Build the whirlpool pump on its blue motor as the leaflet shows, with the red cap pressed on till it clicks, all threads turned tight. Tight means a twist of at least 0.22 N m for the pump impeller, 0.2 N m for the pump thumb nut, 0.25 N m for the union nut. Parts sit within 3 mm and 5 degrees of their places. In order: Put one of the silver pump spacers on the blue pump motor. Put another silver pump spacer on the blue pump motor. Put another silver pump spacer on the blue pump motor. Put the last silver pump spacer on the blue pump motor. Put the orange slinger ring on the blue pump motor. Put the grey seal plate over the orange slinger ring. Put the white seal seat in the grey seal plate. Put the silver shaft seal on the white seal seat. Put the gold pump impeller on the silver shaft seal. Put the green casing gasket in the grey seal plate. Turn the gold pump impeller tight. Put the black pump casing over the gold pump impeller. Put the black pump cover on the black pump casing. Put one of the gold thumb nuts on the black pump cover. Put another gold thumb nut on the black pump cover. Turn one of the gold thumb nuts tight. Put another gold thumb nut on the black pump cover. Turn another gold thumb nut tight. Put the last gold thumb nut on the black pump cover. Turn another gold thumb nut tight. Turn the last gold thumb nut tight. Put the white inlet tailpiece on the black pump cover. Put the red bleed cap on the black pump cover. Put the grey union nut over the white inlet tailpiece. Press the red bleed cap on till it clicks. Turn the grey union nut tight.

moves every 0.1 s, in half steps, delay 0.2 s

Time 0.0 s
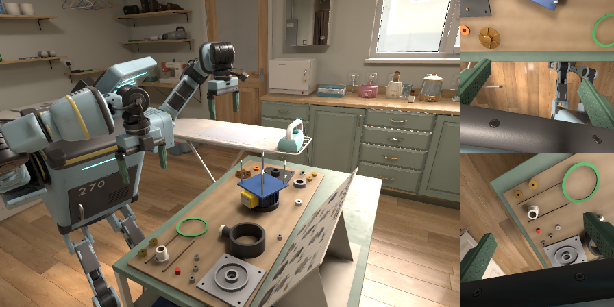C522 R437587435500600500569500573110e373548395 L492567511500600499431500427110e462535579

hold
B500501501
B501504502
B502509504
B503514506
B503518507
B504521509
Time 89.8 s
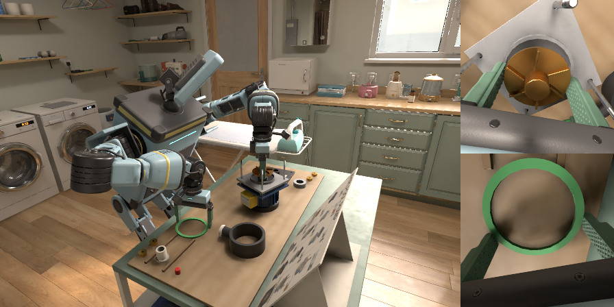C522 R462651460495600496403496526106e412572412 L525617491500600499469499405075e529563568

L500500502502618500500e504514496
L500500502502618500500
L500500502502618500504e504514498
L500500502502618500500
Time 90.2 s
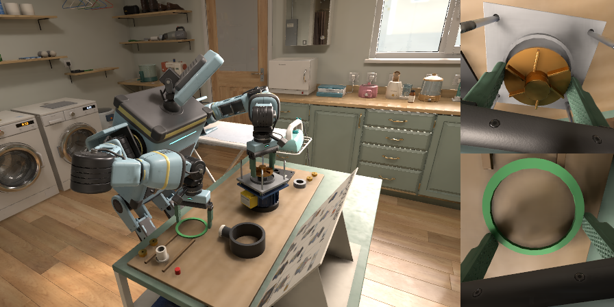C522 R462651460495600496403496526106e412572412 L525617491500600500406499465075e530566568

L500500502500618500500e504512498
L500500502500618500500
L500500502502618500500
L500500502502618500500e502510496
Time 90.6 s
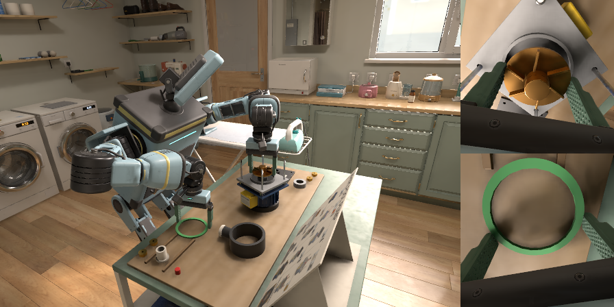C522 R462651460495600495403496526106e412572412 L525618491500600500414500552075e531570567

L500500502502618502500
L500500502502618502500
L500500502502616502500e502510496
L500500502502612500500
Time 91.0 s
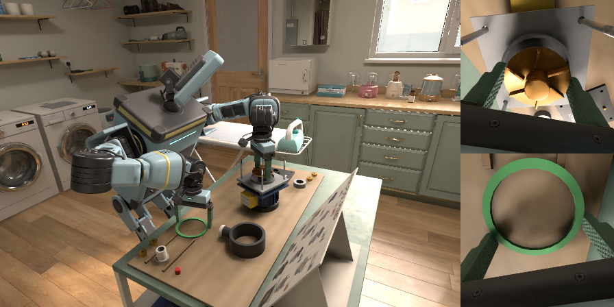C522 R462651460495600496403496526106e412572412 L525618491500600499488501599075e532573567

L500500500502612500500
L500500500502612500500e500508496
L500500500502612500500
Re498500500 L500500500502612498500e500504498
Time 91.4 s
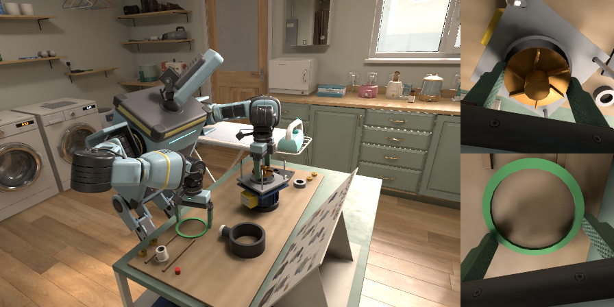C522 R462651460495600496403496526106e412571412 L525618491499600499568501574075e532575567

L500500500502590498500
L500500500500546498500
hold
L500500500500502498500
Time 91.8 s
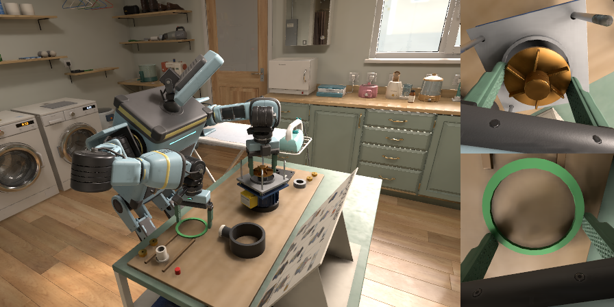C522 R462651460495600495403496526106e412571412 L525618491500600500599500511075e532577566

hold
hold
L500500500500456498514
L500500500500414498500e498488502
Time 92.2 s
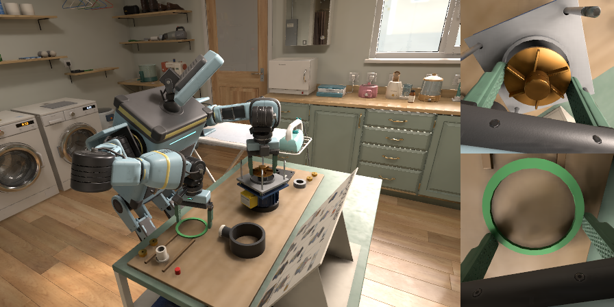C522 R462651460495600496403496526106e412571412 L525618491500600500600500509075e532577566

L500500500500400498500
L500500500500400498500
L500500500500398498500e498490502
L500500500500398498500
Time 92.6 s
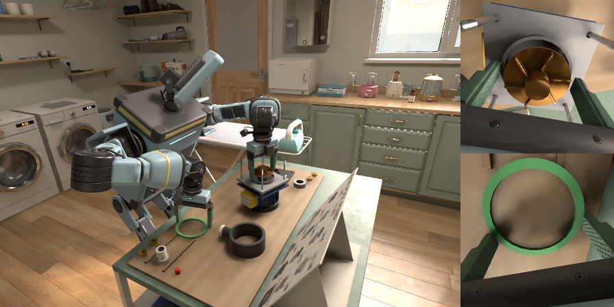C522 R462651460495600496403496526106e412571412 L525618491500600500570500571089e532575566

L500500500498400498500e498486502
L500500500498400500500
L500498502500398500500
L500500500500398500500e498490500
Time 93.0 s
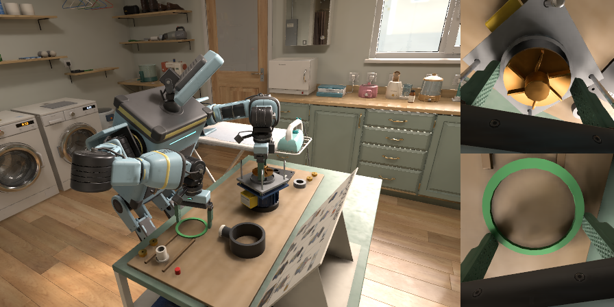C522 R462651460495600496403496526106e412571412 L525618491500600500500500600089e532573567

L500500500500400498500
L500500500500400498500e496486500
L500502500500398500500
L500498500498406500479
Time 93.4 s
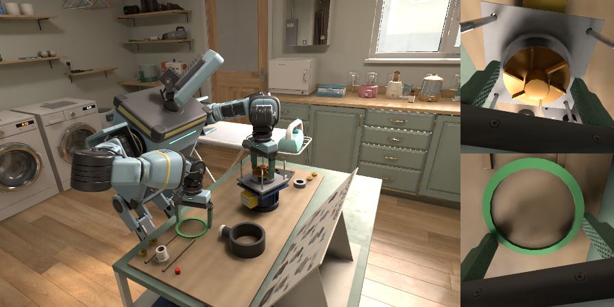C522 R462651460495600495403496526106e412571412 L525618491500600500430500572089e531570567

L500500500498444500500e498488502
L500500500500488500500
L500500500500542500500
L500500500500584500500
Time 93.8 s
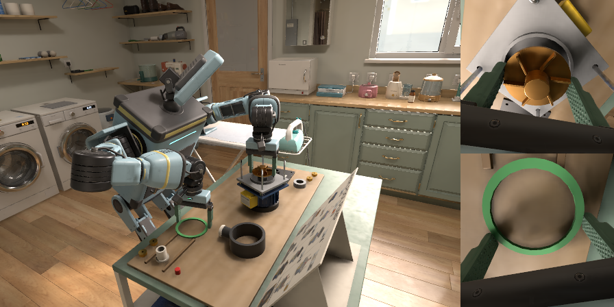C522 R462651460495600496403496526106e412571412 L525618491500600500407500536073e531568567

L498500500502600500500
L498500500502602502500e500506498
L498500500502604502500
L498500500502604502500
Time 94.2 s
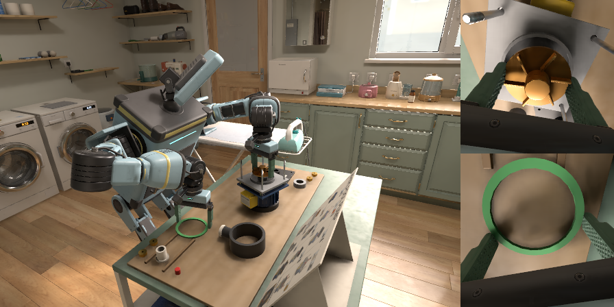C522 R462651460495600496403496526106e412571412 L525618491501600500452500588073e531571567

L498500500502604502500
L498500500502604502500e502510500
L498500500502602502500
L498500502502596502500
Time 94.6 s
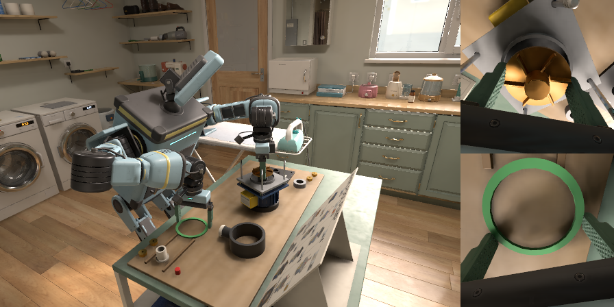C522 R462651460495600496403496526106e412571412 L525618491501600499529500596072e532574567

L498500500502560502500
L498500500502522500500
hold
hold
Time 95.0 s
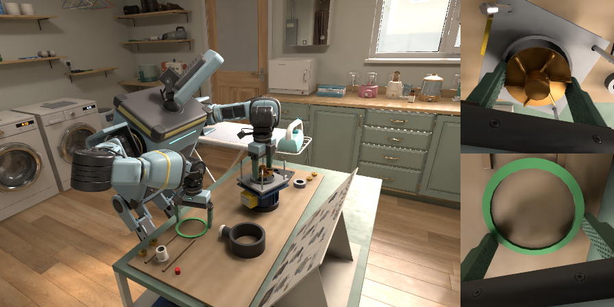C522 R462651460495600496403496526106e412571412 L525618491500600500568500574072e532576566

L500500502500502500518
Le500494502
Re498506498
L500500500
R500496500 L500496500e498492500
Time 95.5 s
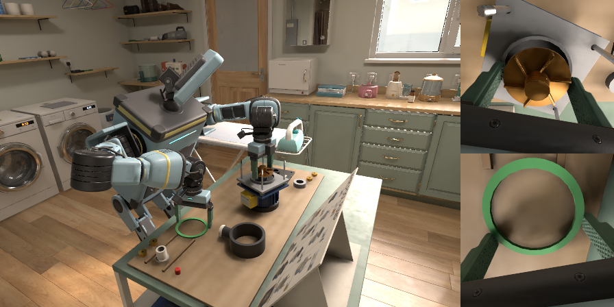C522 R462650460495600496403496526106e412571412 L525618491500600500568500573090e532575567

R500478500 L500472498
R502456502500502500500 L500458502
R517432508500506498500 L503442508500494500500
R536416516500510498500 L508434519500486500494
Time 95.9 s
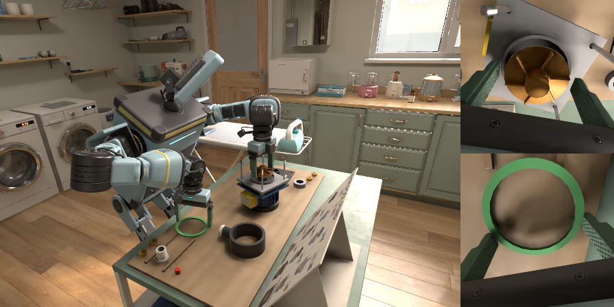C522 R462647460495600496403496526106e411570412 L525614491500600500568500573090e532572566

R555414526500512500500e539446528 L519448546500480500500
R568416533502512498500e552446537 L530466573500476500490e517472571
R574416536502512498500 L536478593500474500500e522476590
R574416536502514498500e560478534 L539484602500472500494e523490600
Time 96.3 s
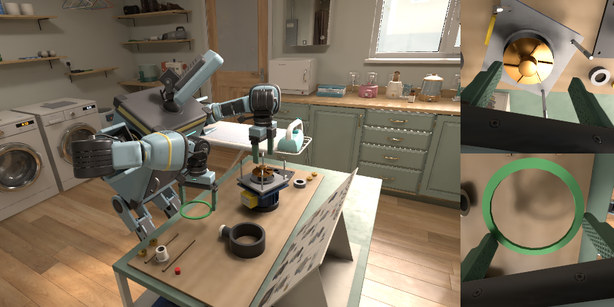C522 R471629464496600496406497533106e418559418 L528602498500600500560500580078e533566575

R574418536500514498500e562482536 L539504604502470500500e519510603
R576422536502512498500e559472546 L539526600502470500495e517520601
R581426540502512496500 L536554591500470502500e512530595
R587438543500512496500 L530572579500470502494
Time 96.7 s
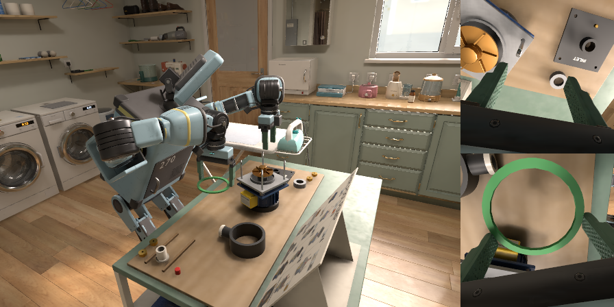C522 R488611473497600498409498542106e431553427 L536601521501600500541500591067e537567598

R595460544500514498500 L526586572502470500500
R602482548502514498500e578498574 L525590564500472500495
R602502550502512496500e574506577 L522590554500472500500
R595518546502512496500e570518575 L517582544500474500500
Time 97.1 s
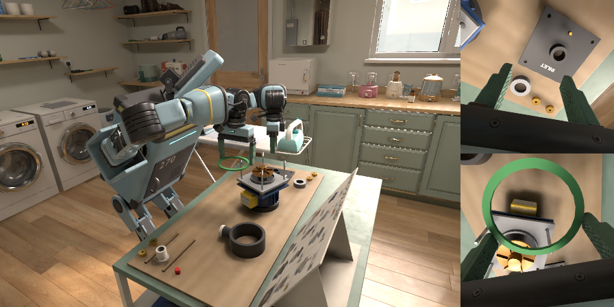C522 R507599483498600499414499551106e447550443 L542618538500600500518500598056e538577616

R574534534502510498500 L509566527500482500500
R553546523500508498500 L503546512500488498500
R527556509500506496500 L500522502
R508562501 L500506500500498500500
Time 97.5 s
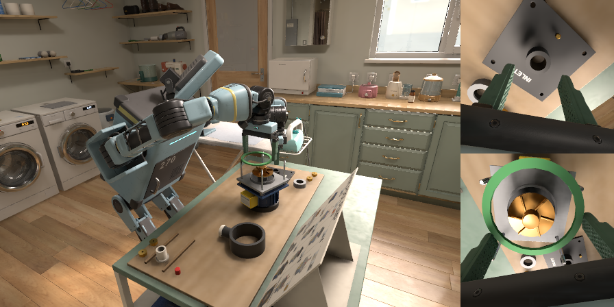C522 R526604492499600500419499558106e460555456 L545634546500600500502500600056e537584623

R500556500e505520489
R500544500e503514494
R500524500e502508496
hold
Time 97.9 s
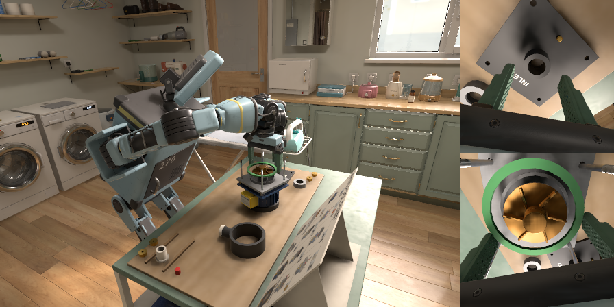C522 R528616493500600500420500560106e461560455 L545636546500600500500500600056e537584623

hold
hold
R502504504498500500500
R505510508496500500500
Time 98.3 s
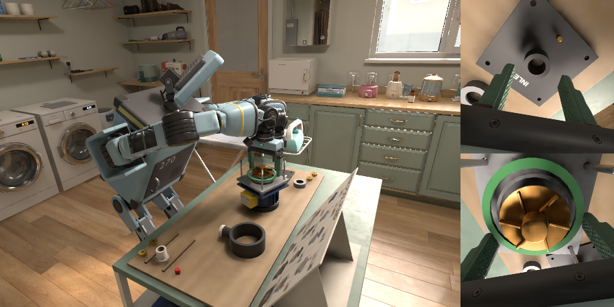C522 R528618493500600500420500560106e462560454 L545636546500600500500500600056e537584623

R505516506
R502518502
R500518500500500498500
R498518500
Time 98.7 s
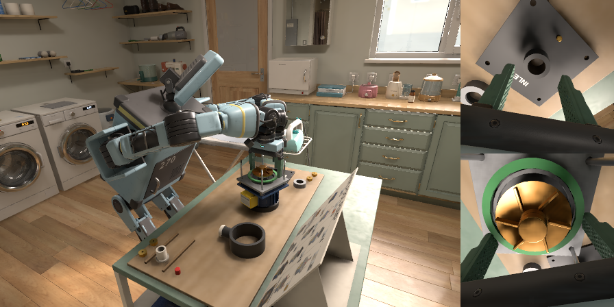C522 R529621494500600498420501560106e463561456 L545636546500600500500500600056e537584623

hold
R500504500
hold
hold
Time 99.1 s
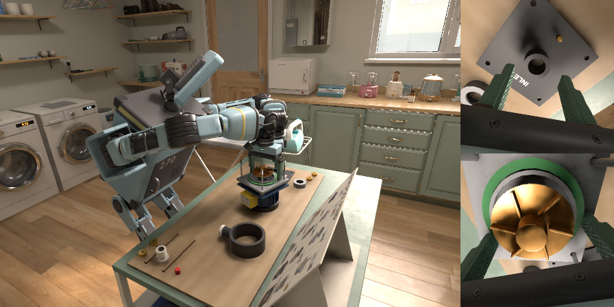C522 R529623494501600498420502560106e463562455 L545636546500600500500500600056e537584623

R500502500498500500510
hold
R502498504
R505490508
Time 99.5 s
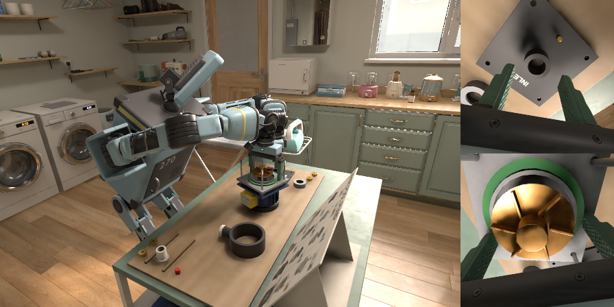C522 R529623494500600498420501560110e463562455 L545636546500600500500500600056e537584623

R505468508
R502442500e493472511
R494432485500504500500e482464500
R484440465500512500500e472468481
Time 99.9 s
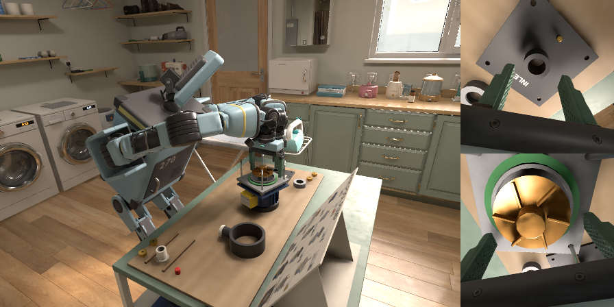C522 R529616495500600498420502560110e463560457 L546636546500600500500500600056e537584623

R472468443502530500500e463476458
R461498420502550498500
R454520404500562498500
R451532401500568500500e440500430
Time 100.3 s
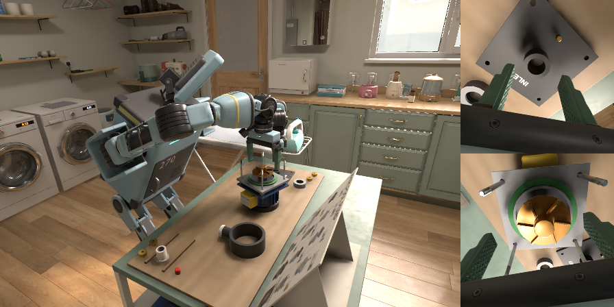C522 R524609483501600499436502576110e455554449 L545636546500600500500500600056e537584623

R451536401502570500500e439500436
R451536401502572500500e437504440
R451536399502572500500e438506446
R451538401500570502500
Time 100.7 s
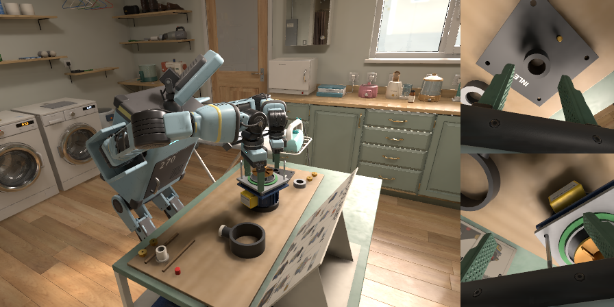C522 R513616461501600499484501599110e441554433 L545636546500600500500500600056e537584623

R454538408500566502500e445526452
R459540420500560500500e453536455
R472542441500550500500
R485542469500536500500
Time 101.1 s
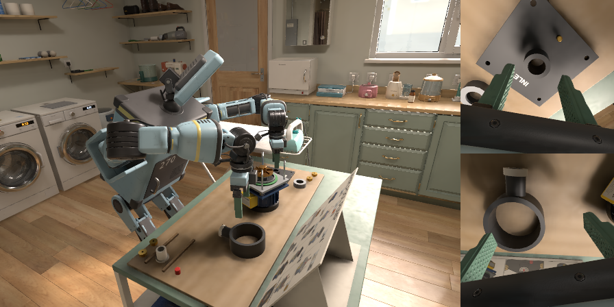C522 R503625440500600500534500594110e429560423 L545636546500600500500500600056e537584623

R495532490500522500500
R500514500
hold
R500500500
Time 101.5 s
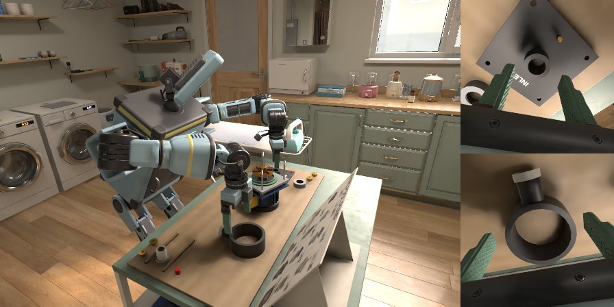C522 R501632436500600500551500586110e427563420 L546636546500600500500500600056e537584623

hold
R500512498
R500532496500498500500
R500544496
R502542498
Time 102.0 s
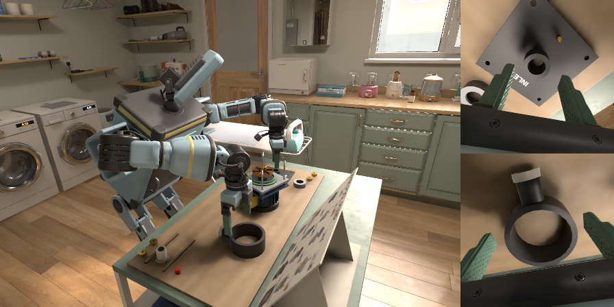C522 R501635436500600500550500586110e428564420 L545636546500600500500500600056e537584623

R504534498e510512501
R508524495e510506503
R512514495
R513514493
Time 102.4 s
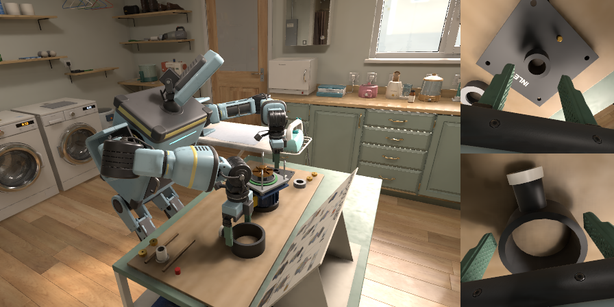C522 R502643435500600500550500587110e430568420 L545636546500600500500500600056e537584623

R509512493500500500485
hold
hold
hold
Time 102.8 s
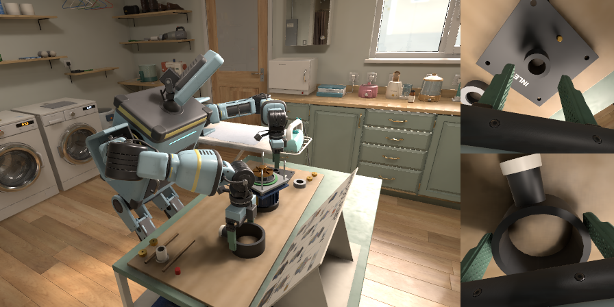C522 R504645434500600500550500587108e431569420 L546636546500600500500500600056e537584623

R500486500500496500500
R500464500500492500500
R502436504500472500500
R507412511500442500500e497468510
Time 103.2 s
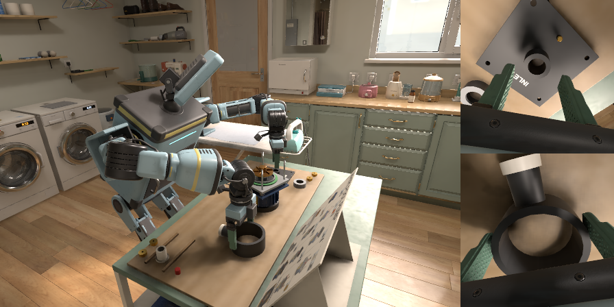C522 R504641434500600500547500588108e431568420 L546636546500600500500500600056e537584623

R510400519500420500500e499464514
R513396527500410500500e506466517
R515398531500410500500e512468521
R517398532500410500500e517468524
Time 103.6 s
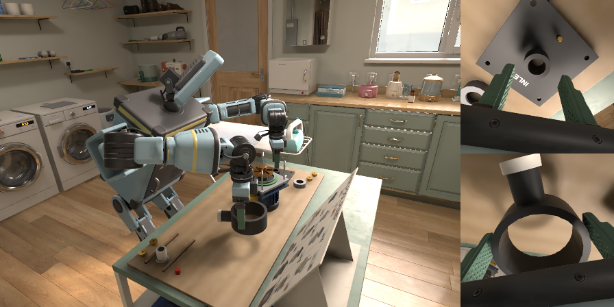C522 R506621437500600500494500600102e431561423 L545636546500600500500500600056e537584623

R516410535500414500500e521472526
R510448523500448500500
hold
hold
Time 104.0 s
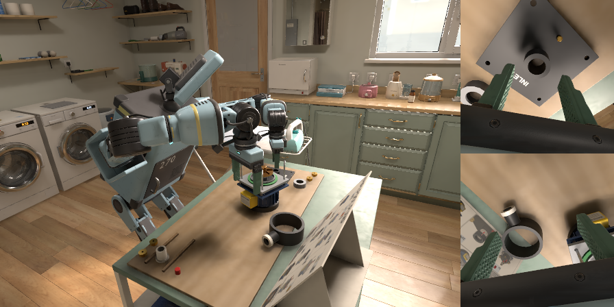C522 R509602444500600500441500581095e434555428 L545636547500600500500500600056e537584623

R512514497500500500503
R526530495500502500506
R540550494
R553564490500504500503
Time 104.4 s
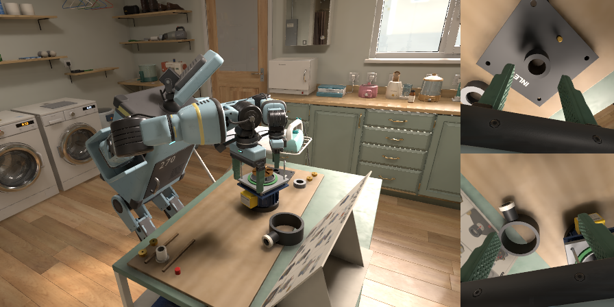C522 R512605444500600500441500581101e437557428 L545636546500600500500500600056e537584623

R561574490500506500500
R563576489500506500503e553542529
R559572488e554540533
R553564490500502498503
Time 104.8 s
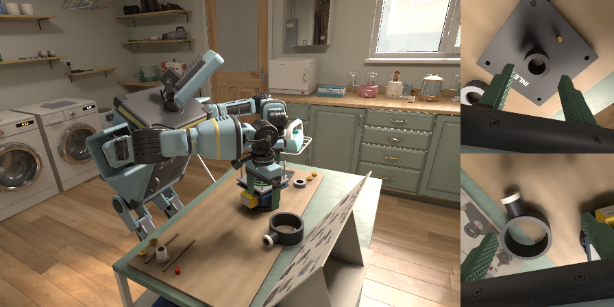C522 R524621441499600501444499583107e448566433 L545636546500600500500500600056e537584623

R539548492500504498500
R528530495
R514514497
hold
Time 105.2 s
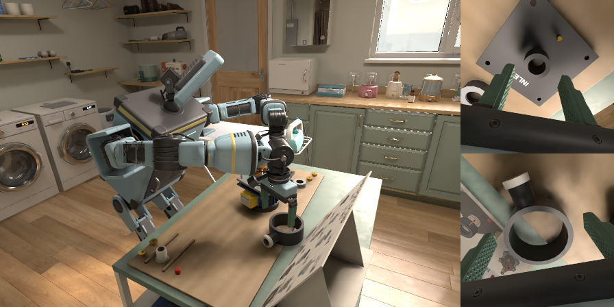C522 R533632440500600501446499584110e457574439 L545636546500600500500500600056e537584623

hold
R500500500
hold
hold
R500500502
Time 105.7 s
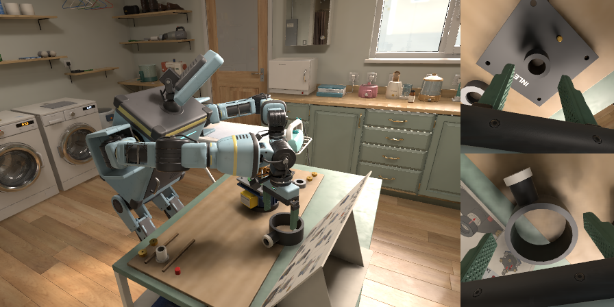C522 R534632440500600501446500584110e457574440 L545636546500600500500500600056e537584623

hold
R500500502
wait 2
R500520498
R500540496
R500544498
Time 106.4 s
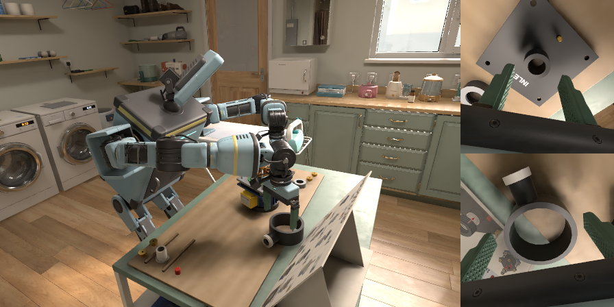C522 R534634440500600500445500584110e457575440 L545636546500600500500500600056e537584623

R502536500
R506526503498500500500
R511518507
R511514509
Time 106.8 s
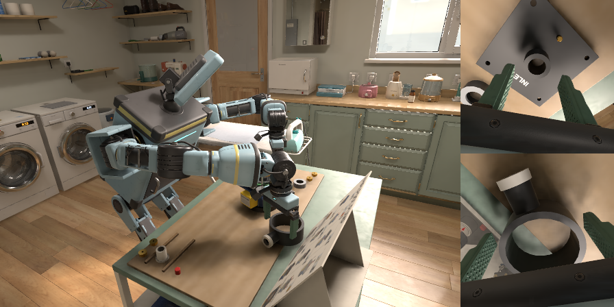C522 R535642440500600500446500584110e458580439 L545636546500600500500500600056e537584623

R511514507
R506508503
hold
hold
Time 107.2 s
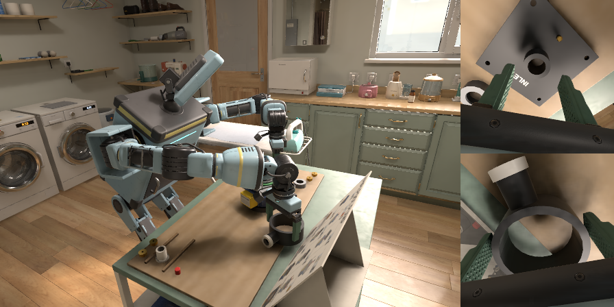C522 R537645441500600500445500584110e460582442 L545636546500600500500500600056e537584623

R500500500500500500485
hold
hold
hold
hold
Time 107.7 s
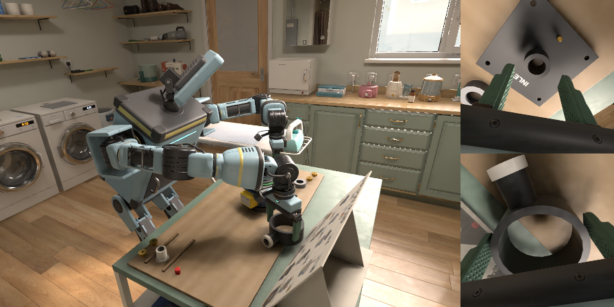C522 R537645441500600500445500584109e460582442 L545636546500600500500500600056e537584623

hold
R500476500e498484502
R500450500e498468504
R500432502
R498428504500498500500
R499422508500490500500 L500500500
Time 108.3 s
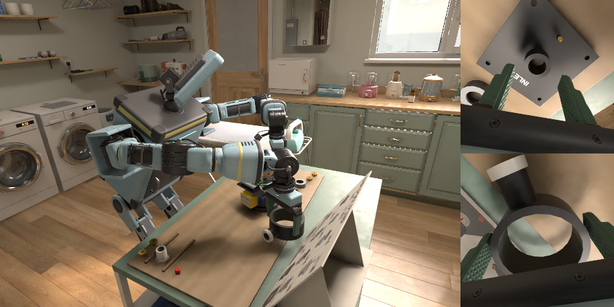C522 R536636441500600500446500584109e460577443 L545636546500600500500500600056e537584623

R499422510500482500500
R497424514500470500500
R498426516500460500500e502464518
R496428521500456500500e502462520
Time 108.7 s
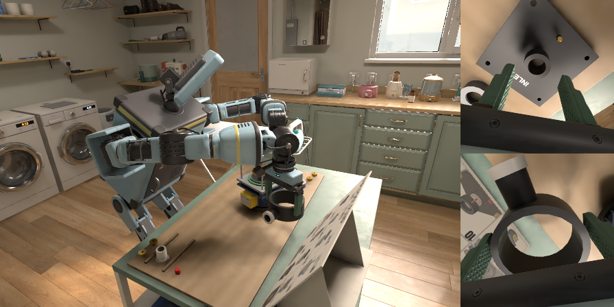C522 R536619444500600500434500575109e459570445 L545636546500600500500500600056e537584623

R497428524500456500500e500468520
R495430527500456500500e500470520
R493434533500456500500e500470520
R492440543500456500500e498470520
